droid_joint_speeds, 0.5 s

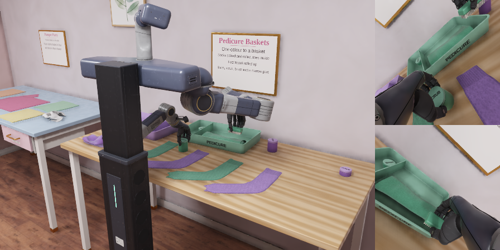R joints 25 75 -90 80 44 -66 60, 604 -71 138, 0 0 -100, 100 5 0, 27, tips 15 25 124, 21 67 125, 4 68 125, -12 67 122, -28 64 109. L joints 7 3 -15 109 -5 -76 8, 460 159 55, 0 0 -100, -100 0 0, 47, tips 15 -16 124, 21 -77 125, 3 -79 125, -12 -72 122, -28 -73 109. Torso joints 610. Base. Camera -917 -931 751, 75 58 -32, 60 -80 -2

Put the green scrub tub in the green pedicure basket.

[0.00, 0.00, 0.00, 0.00, 0.00, 0.00, 0.00, 0.87, 0.000, 0.000, 0.000, 0.000, 0.000, 0.000, 0.000, 0.000, 0.000, 0.000, 0.000, 0.000, 0.000, 0.000, 0.000, -0.01, 0.12, 0.00, 0.12, 0.03, -0.23, 0.00, 0.67, 0.000, 0.000, 0.000, 0.000, 0.000, 0.000, 0.000, 0.000, 0.000, 0.000, 0.000, 0.000, 0.000, 0.000, 0.000, 0.000, 0.000, 0.000, 0.000]
